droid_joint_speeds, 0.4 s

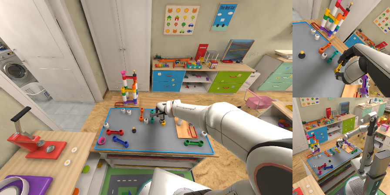R joints -26 -2 134 -4 12 -2, 492 233 995, 0 -1 -100, 90 44 0, 37, tips 22 38 176, 33 96 178, 9 96 178, -14 57 94, -30 56 85. Torso joints 557. Base. Camera 20 184 1633, 70 24 -68, 32 -95 0

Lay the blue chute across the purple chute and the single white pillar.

[-0.35, -0.03, 0.02, -1.44, 0.18, 1.72, 0.73, 0.000, 0.000, 0.000, 0.000, 0.000, 0.000, 0.000, 0.000, 0.000, 0.000, 0.000, 0.000, 0.000, 0.000, 0.000, 0.000, 0.000, 0.000, 0.000]
